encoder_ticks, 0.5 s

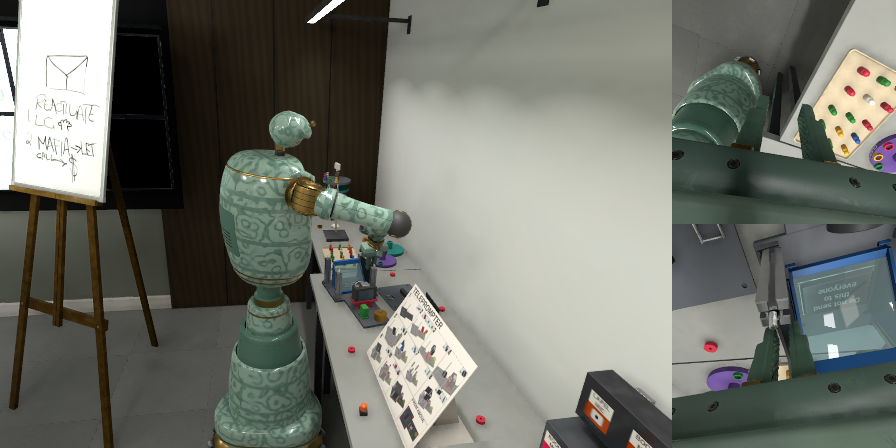R joints 80 33 -106 101 91 -64 9, 431 -91 121, 5 25 -97, -99 17 0, 12. L joints 13 65 -18 126 107 -121 -19, 333 357 197, -1 0 -100, 98 -18 -1, 32. Torso joints 383. Base. Camera -553 -1434 919, 48 81 -35, 87 -50 4
2958,2426,840,3195,3088,1323,2148,12,2200,2793,1839,3483,3261,675,1836,32,383,0,0,2048

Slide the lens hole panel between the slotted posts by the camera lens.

3043,2478,851,3267,3181,1247,2173,25,2201,2793,1838,3483,3262,674,1838,32,383,0,0,2048
